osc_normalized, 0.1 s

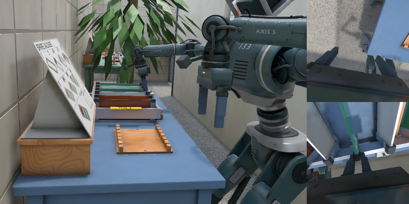R 365 -596 113, -26 0 -97, 1 -100 0, 18. L 338 362 224, 0 1 -100, 0 -100 -1, 110. Base. Camera 599 1048 417, -17 -96 -22, -99 16 5

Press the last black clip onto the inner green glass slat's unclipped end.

[-0.003, 0.001, -0.025, 0.000, 0.000, 0.000, 1.00, 0.000, 0.000, 0.000, 0.000, 0.000, 0.000, -1.00, 0.000, 0.000, 0.000]
